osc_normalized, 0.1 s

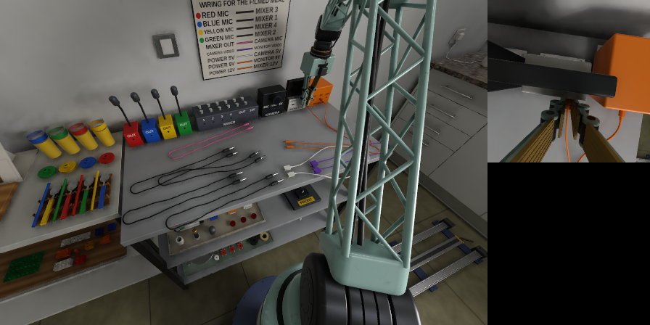R 811 -481 59, 6 0 -100, -1 -100 0, 11. Base. Head -22 47. Camera 54 180 607, 63 -25 -74, -37 -93 0

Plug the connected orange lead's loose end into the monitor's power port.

[0.000, 0.000, 0.000, 0.000, 0.000, 0.000, 0.73, 0.000, 0.000, 0.000, 0.000, 0.000]
